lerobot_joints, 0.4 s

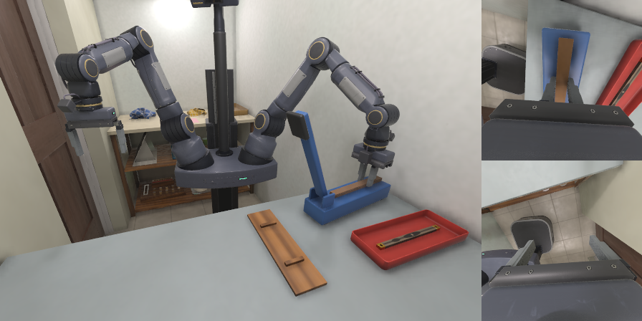R joints 18 -4 -2 102 -20 76 -16, 330 -394 216, 0 0 -100, 0 -100 0, 110. L joints 22 22 -8 94 -18 56 -93, 421 442 77, 0 0 -100, 95 30 0, 22. Torso joints 447. Base. Camera 990 -87 445, -90 15 -41, 17 99 -1
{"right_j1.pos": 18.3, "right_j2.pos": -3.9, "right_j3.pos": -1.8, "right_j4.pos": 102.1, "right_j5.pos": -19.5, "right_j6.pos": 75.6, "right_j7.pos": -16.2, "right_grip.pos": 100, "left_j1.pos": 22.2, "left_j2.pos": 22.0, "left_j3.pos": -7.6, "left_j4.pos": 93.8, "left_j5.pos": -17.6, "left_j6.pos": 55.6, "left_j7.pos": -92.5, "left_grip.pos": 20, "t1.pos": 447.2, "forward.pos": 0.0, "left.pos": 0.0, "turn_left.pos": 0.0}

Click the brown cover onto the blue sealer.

{"right_j1.pos": 18.3, "right_j2.pos": -3.8, "right_j3.pos": -1.7, "right_j4.pos": 102.0, "right_j5.pos": -19.5, "right_j6.pos": 75.6, "right_j7.pos": -16.1, "right_grip.pos": 100, "left_j1.pos": 22.6, "left_j2.pos": 23.0, "left_j3.pos": -7.7, "left_j4.pos": 94.0, "left_j5.pos": -17.6, "left_j6.pos": 54.3, "left_j7.pos": -92.6, "left_grip.pos": 0, "t1.pos": 447.1, "forward.pos": 0.1, "left.pos": -0.1, "turn_left.pos": 0.0}
